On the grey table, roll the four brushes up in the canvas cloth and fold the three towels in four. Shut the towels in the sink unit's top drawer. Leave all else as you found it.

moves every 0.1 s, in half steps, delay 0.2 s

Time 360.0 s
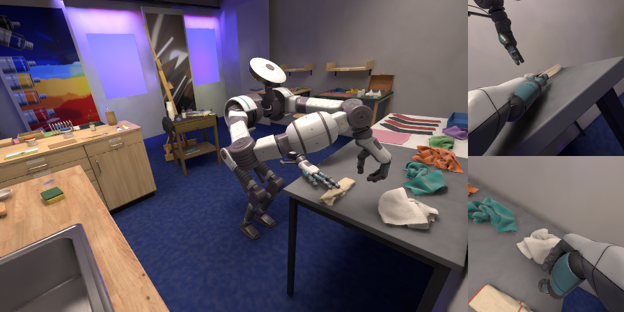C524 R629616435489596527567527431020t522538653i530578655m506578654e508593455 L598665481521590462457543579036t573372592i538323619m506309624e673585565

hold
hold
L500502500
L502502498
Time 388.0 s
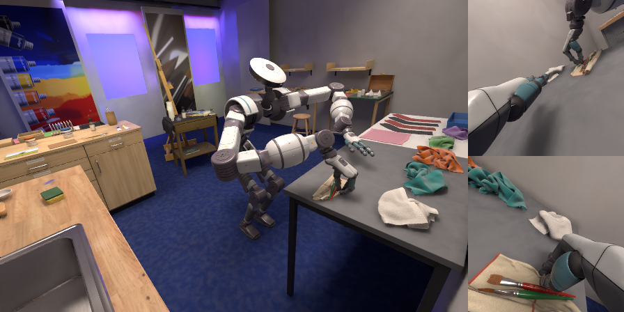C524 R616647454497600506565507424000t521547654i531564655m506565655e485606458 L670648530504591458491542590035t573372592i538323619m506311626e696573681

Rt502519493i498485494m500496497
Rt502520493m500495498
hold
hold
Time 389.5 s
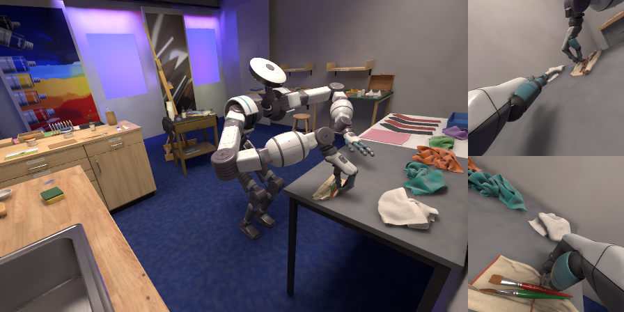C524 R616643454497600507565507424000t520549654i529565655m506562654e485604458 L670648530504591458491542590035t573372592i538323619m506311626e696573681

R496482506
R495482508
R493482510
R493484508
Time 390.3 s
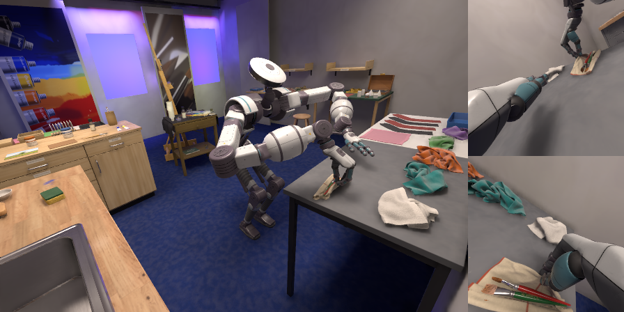C524 R613636457497600506565507424000t520549654i529565655m506562654e484601458 L670648530504591458491542590035t573372592i538323619m506311626e696573681

hold
hold
hold
R504500498
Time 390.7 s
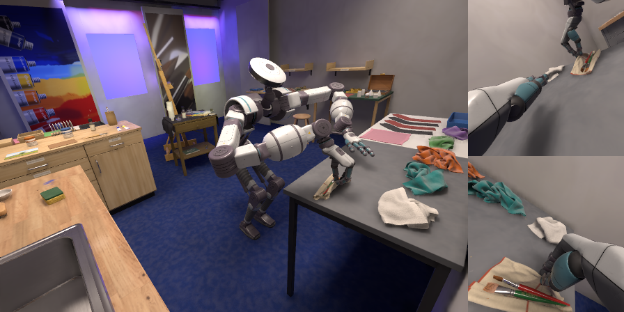C524 R613635457497600507565507424000t520549654i529565655m506562654e484601458 L670648530504591458491542590035t573372592i538323619m506311626e696573681

R506498496
R508496495
R513496493
R515494489
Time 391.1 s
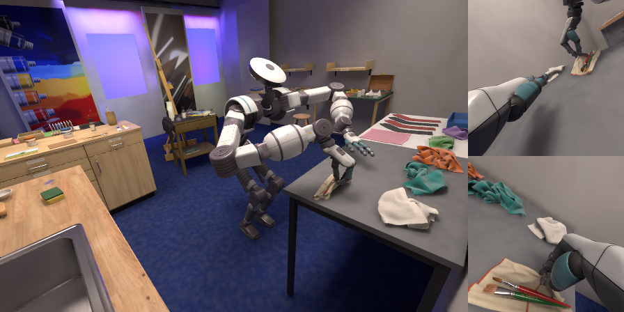C524 R614635457497600507565507424000t520549654i529565655m506562654e485601458 L670648530504591458491542590035t573372592i538323619m506311626e696573681

R517492487
R517490485
R519490487
R519490487
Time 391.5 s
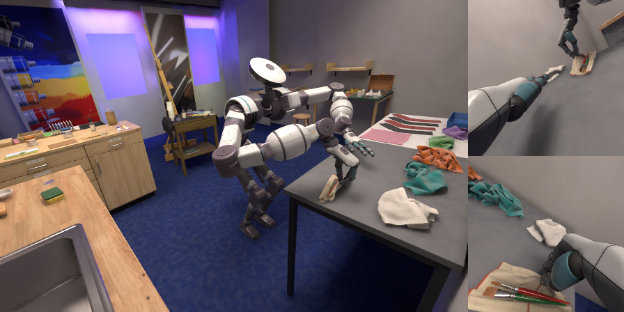C524 R617634455497600507565507424000t520549654i529565655m506562654e487601457 L670648530504591458491542590035t573372592i538323619m506311626e696573681

R517488487
R515486487e516488497
R515486489
R515486489
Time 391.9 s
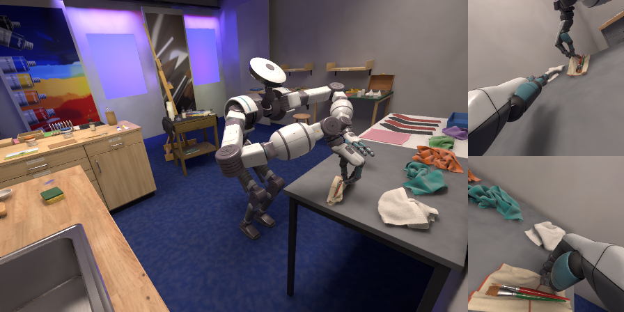C524 R621631451497600507565507424000t520549654i529565655m506562654e492600456 L670648530504591458491542590035t573372592i538323619m506311626e696573681

R515484489
R515482491
R513482491
R511484493
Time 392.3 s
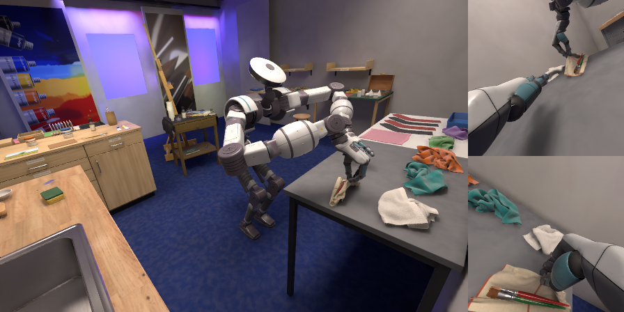C524 R624628450497600507565507424000t520549654i529565655m506562654e495599456 L670648530504591458491542590035t573372592i538323619m506311626e696573681

R509486493
R506490494
R504492496
hold
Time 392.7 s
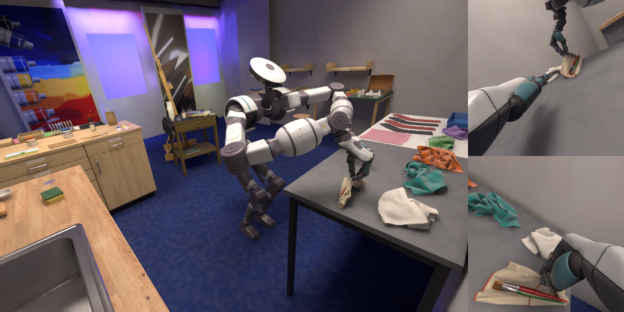C524 R626625448497600507565507424000t520549654i529565655m506562654e498597456 L670648530504591458491542590035t573372592i538323619m506311626e696573681

hold
hold
hold
hold
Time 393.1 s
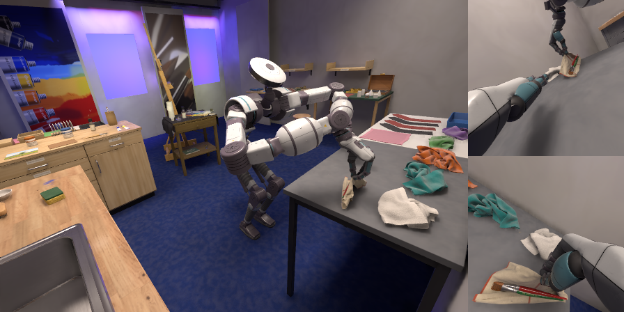C524 R626625448497600507565507424000t520549654i529565655m506562654e498597456 L670648530504591458491542590035t573372592i538323619m506311626e696573681

R500498500
R502496500
R502492500
R504488498
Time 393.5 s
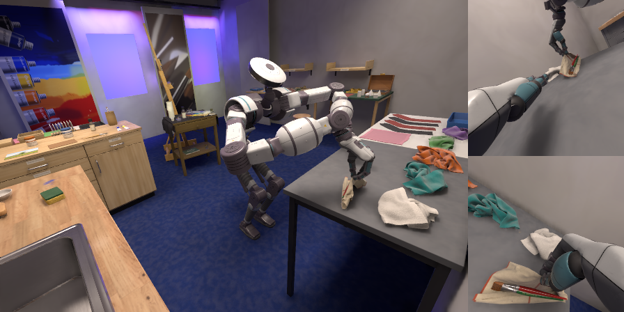C524 R626624448497600507565507424000t520549654i529565655m506562654e498597456 L670648530504591458491542590035t573372592i538323619m506311626e696573681

R504486498
R504484498
R504484498
R506484498
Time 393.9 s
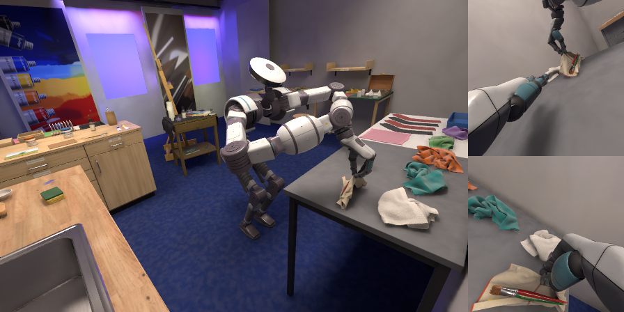C524 R627622447497600507565507424000t520549654i529565655m506562654e499596456 L670648530504591458491542590035t573372592i538323619m506311626e696573681

R506488500
R504488500
R502492500
R502494498
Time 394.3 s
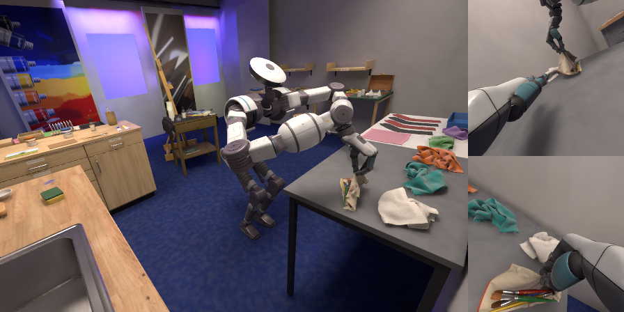C524 R628619447497600507565507424000t520549654i529565655m506562654e501595455 L670648530504591458491542590035t573372592i538323619m506311626e696573681

hold
R500498500
hold
hold
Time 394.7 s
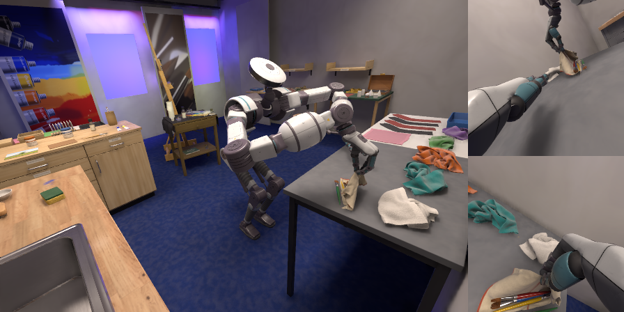C524 R628618447497600507565507424000t520549654i529565655m506562654e501595455 L670648530504591458491542590035t573372592i538323619m506311626e696573681

hold
hold
hold
hold
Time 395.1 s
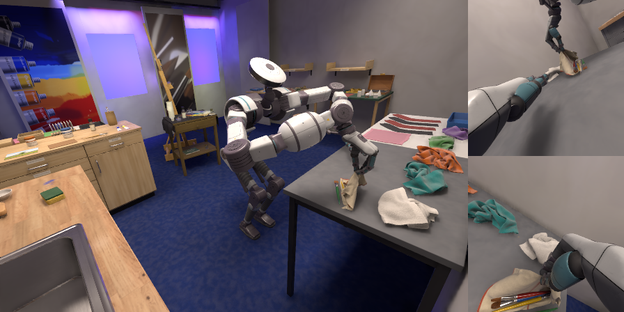C524 R628618447497600507565507424000t520549654i529565655m506562654e501595455 L670648530504591458491542590035t573372592i538323619m506311626e696573681

hold
R502500498
R504498496
R508496495e506490498
R509494493
R511494491
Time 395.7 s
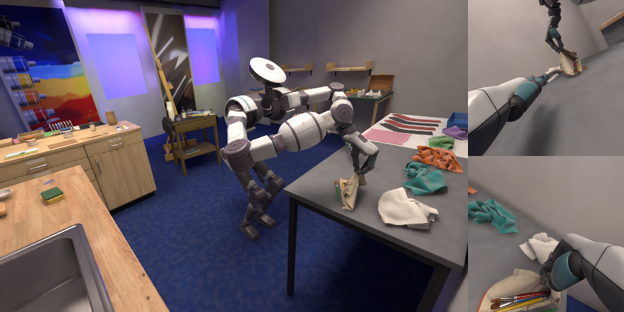C524 R629618447497600507565507424000t520549654i529565655m506562654e502595455 L670648530504591458491542590035t573372592i538323619m506311626e696573681

R513492489
R515490489
R515488491
R513486493
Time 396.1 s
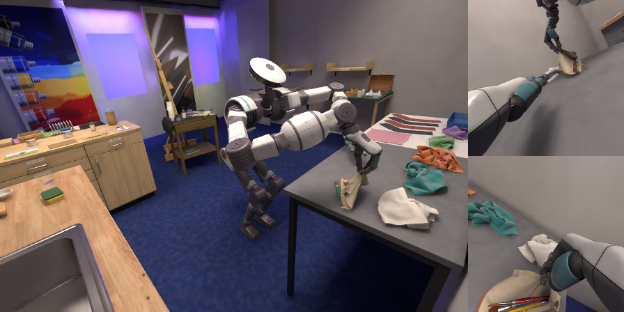C524 R631616445497600507565507424000t520549654i529565655m506562654e505593455 L670648530504591458491542590035t573372592i538323619m506311626e696573681

R511484493
R509484493
R508484495
R508482495
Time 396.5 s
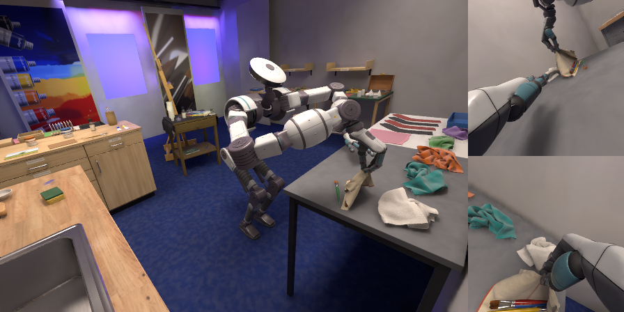C524 R634614443497600507565507424000t520549654i529565655m506562654e507592455 L670648530504591458491542590035t573372592i538323619m506311626e696573681

R508482497
R508482497
R506482496
R506480494
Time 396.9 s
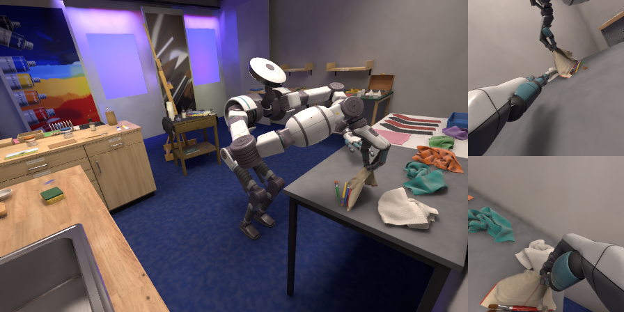C524 R635610442497600507565507424000t520549654i529565655m506562654e509590455 L670648530504591458491542590035t573372592i538323619m506311626e696573681

R506480496
R506482496
R504482496
R504482496
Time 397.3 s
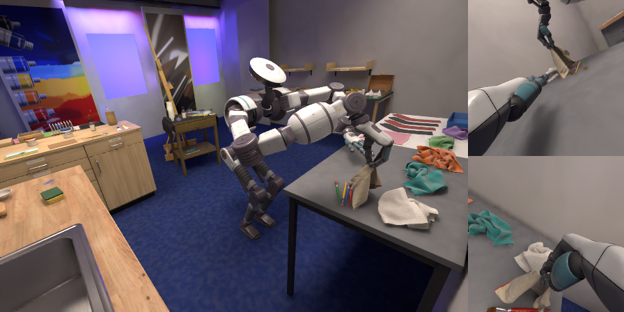C524 R637606441497600507565507424000t520549654i529565655m506562654e512588455 L670648530504591458491542590035t573372592i538323619m506311626e696573681

R504480498
R504482498e506486500
R502484498e504486500
R502490498e502492500
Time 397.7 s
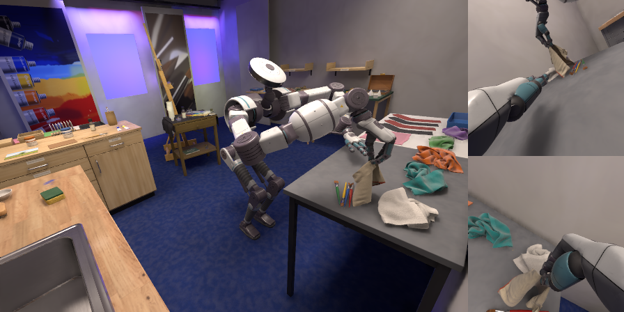C524 R638602441497600507565507424000t520549654i529565655m506562654e513587455 L670648530504591458491542590035t573372592i538323619m506311626e696573681

R500494498e502498500
Re502498500
hold
hold
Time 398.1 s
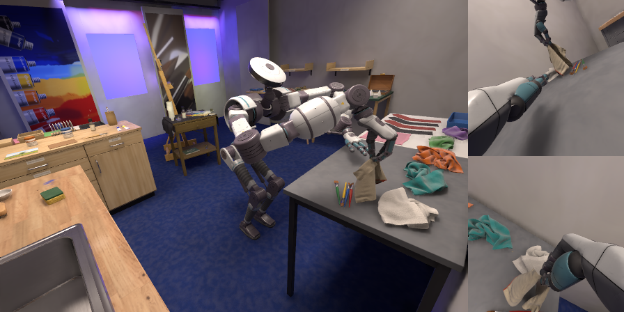C524 R638600440497600507565507424000t520549654i529565655m506562654e514585455 L670648530504591458491542590035t573372592i538323619m506311626e696573681

hold
hold
hold
R504494504 L508500505500502500500
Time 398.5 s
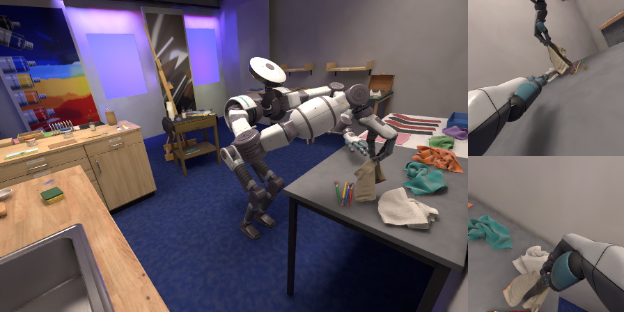C524 R638600440497600507565507424000t520549654i529565655m506562654e514585455 L670648530504591458491542590035t573372592i538323619m506311626e696573681

R509488511 L515500511
R517480519 L529498518500502500500e490508529
R522474526 L536496525500504500500e485514539
R530468532 L548494534500504500500e482510551
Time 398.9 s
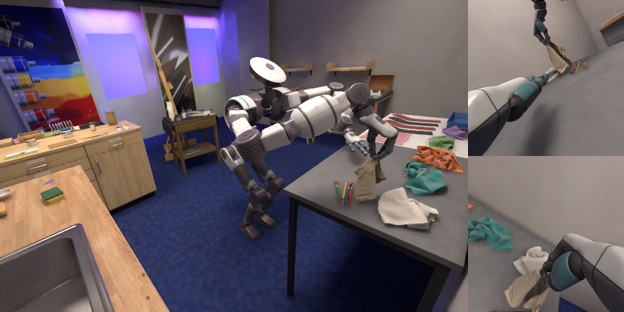C524 R639598442497600507565507424000t520549654i529565655m506562654e515584455 L672648531504591458492542590035t573372592i538323619m506311626e696573682

R535466539e544474507 L553492538500504500500e480504551
R539480545e544480507 L557496540500504500500e476504548
R541482547 L555496538500504500500e481502543
R539500545 L552500536500504500500e483502537
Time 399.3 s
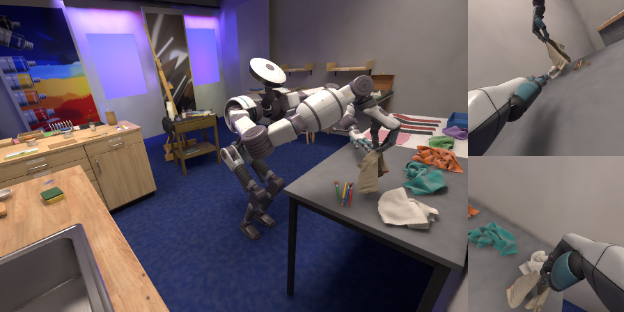C524 R647591450497600506565507424000t520549654i529565655m506562654e524579456 L683646539503591458495542590035t573372592i538323619m506311626e691575694

R537498541 L548494532500504500500e486500531
R533500539 L544496529500504500500e488504527
R531502538 L544498531502504500500e486514527
R535500541 L546496531502504500500e482520527
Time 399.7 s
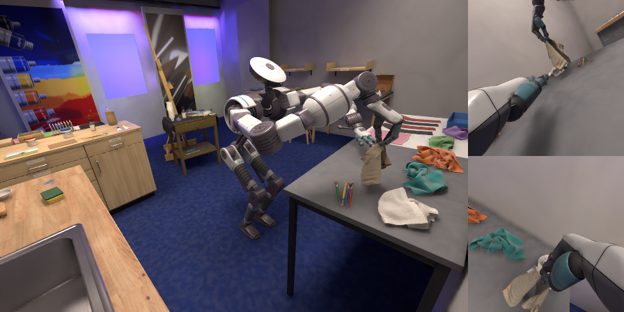C524 R654591458497600506565507424000t520549654i529565655m506562654e530578458 L692646545502591457497543590035t573372592i538323619m506311626e688575700

R539500543 L550494534500504500500e482522529
R541498547 L553494538500506500500e482518527
R541500549 L555496540500506500500
R542500551 L557494538
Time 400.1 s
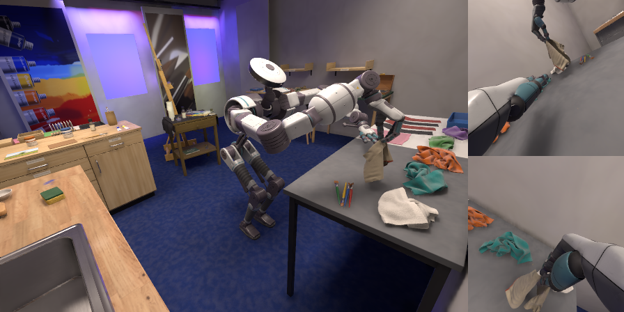C524 R661591466497600506565507424000t520549654i529565655m506562654e539578460 L702645552501591458500542591035t573372592i538323619m506311626e685579706

R542502551 L557496538500504500500
R542504551 L557496538500506500500
R540506551e547492521 L557496538
R538508551e543492521 L557494538500504500500
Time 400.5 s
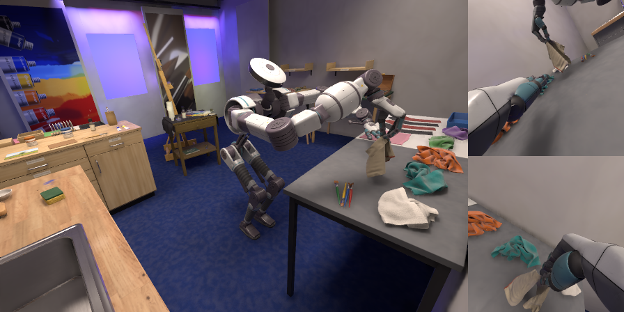C524 R670591477497600506565507424000t520549654i529565655m506562654e549577464 L714644560499591458503542591035t573372592i538323619m506311626e682581710

R535508547e537496519 L552496536500504500500
R529508540 L544496529500504500500
R522508528502500500500 L533498520
R515504519 L523498514
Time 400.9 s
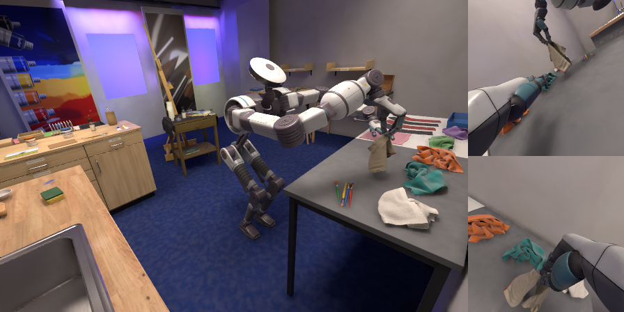C524 R678593487497600506565507424000t520549654i529565655m506562654e558576468 L725643568497590457506543590035t573372592i538323619m506311626e681581712

L510500507
hold
L500500500
R500500500
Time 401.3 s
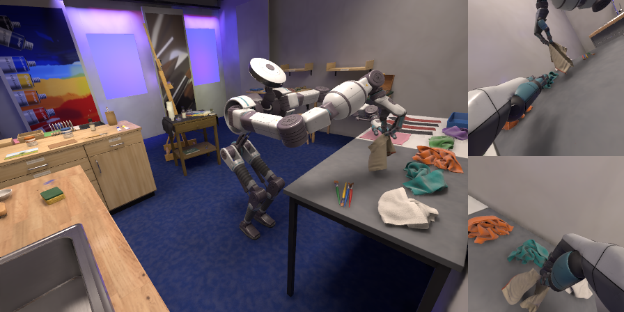C524 R680594490496600507565507424000t520549654i529565655m506562654e562576470 L729643571497590457507543590035t573372592i538323619m506311626e681582712

hold
hold
R500504500
R500510500498500498500
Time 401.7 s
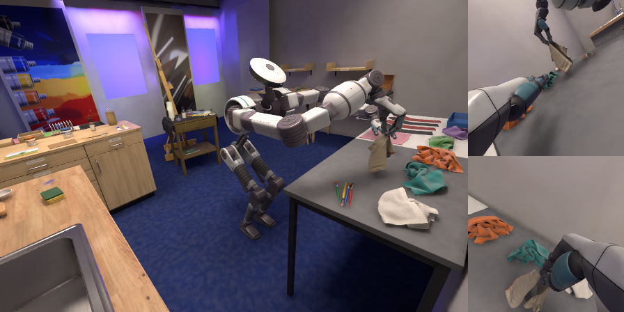C524 R680594490497600507565507424000t520549654i529565655m506562654e561576470 L729643571497591458507542590035t573372592i538323619m506311626e681582712

R498520500496500498500
R498528502496500496500
R496538506494500496500
R496544506492500493500
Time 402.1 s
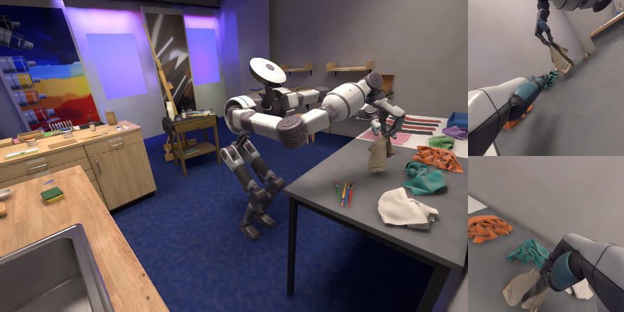C524 R680597490498600505565505424000t520549654i529565655m506562654e560579469 L729643571497591458507542590035t573372592i538323619m506311626e681582712

R491546511491500491500e481524491
R485546517491500491500e477522488
R478540524491500491500
R476540528491500491500
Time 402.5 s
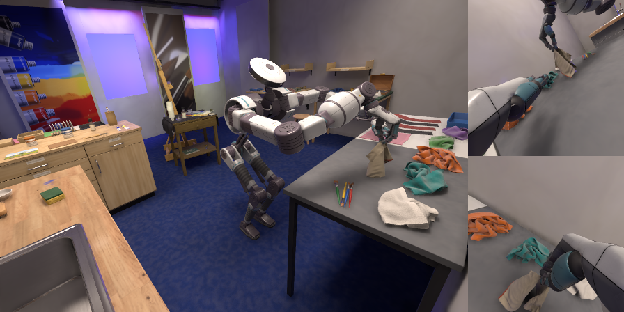C524 R679605492503600499565497424000t520549654i529565655m506562654e558583468 L729643571497591458507543590035t573372592i538323619m506311626e681582712

R476536528491500491500
R476536528490500493500
R476536530492500493500
R476536530492500493500e488518497
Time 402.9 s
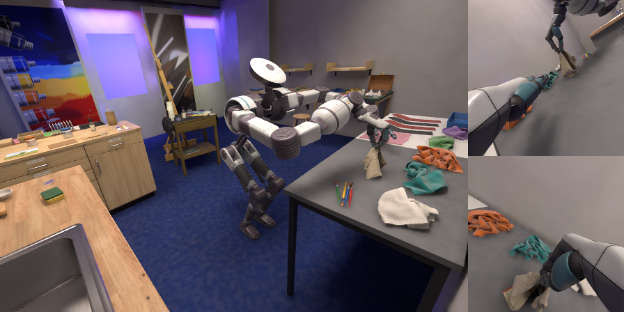C524 R674613497510599492564488425000t520548654i529565655m506562654e553588466 L729643571497591458507542590035t573372592i538323619m506311626e681582712

R474536528492502493500e488514497
R474534528492502495500
R474534530494500496500
R476534532494500496500
